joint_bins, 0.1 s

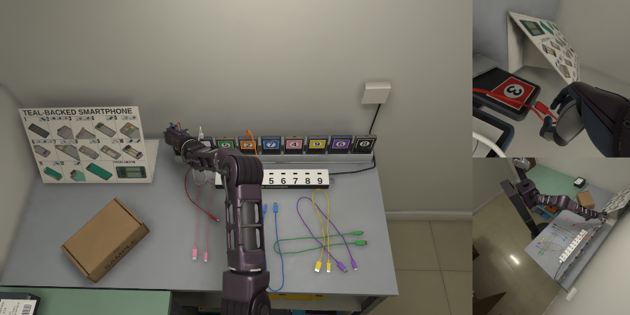R joints -26 120 -25 84 -24 -29 90, 474 -668 184, 26 -89 -37, 96 26 5, 7, tips 15 25 90, 15 54 92, 5 37 62, -8 34 55, -18 33 50. Torso joints 647. Base. Camera -31 -23 1240, 22 -47 -85, -95 -30 -8

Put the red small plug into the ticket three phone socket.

128 128 128 128 128 128 128 23 128 128 128 128 128 128 128 128 128 128 128 128 128 128 128 128 128 128 128
